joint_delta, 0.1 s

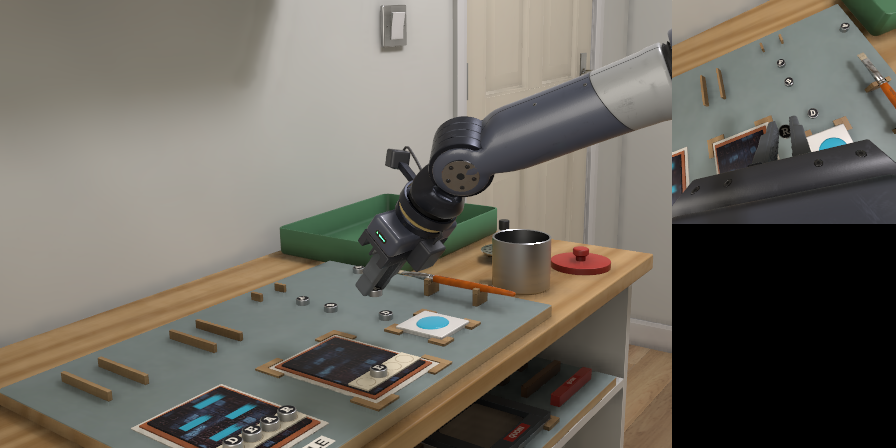R joints 11 4 108 -26 34 39, 469 -135 89, 52 -35 -78, -55 -84 1, 18. Torso joints 295. Camera 297 832 414, 21 -95 -25, -98 -21 -4

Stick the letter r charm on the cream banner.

R425450547465522563496
